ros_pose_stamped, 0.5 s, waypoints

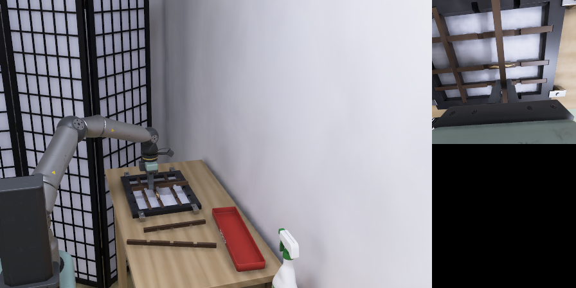R 521 -444 65, 0 0 -100, -100 0 0, 11. Camera -1236 -128 938, 88 -30 -36, -32 -95 3
pose: {position: {x: 0.5208, y: -0.4441, z: 0.0649}, orientation: {x: -0.707, y: 0.707, z: -0.002, w: 0.001}}
gripper: {position: 0.0112}

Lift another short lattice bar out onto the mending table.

pose: {position: {x: 0.3486, y: -0.4436, z: 0.0592}, orientation: {x: -0.707, y: 0.707, z: 0.000, w: 0.000}}
gripper: {position: 0.0000}
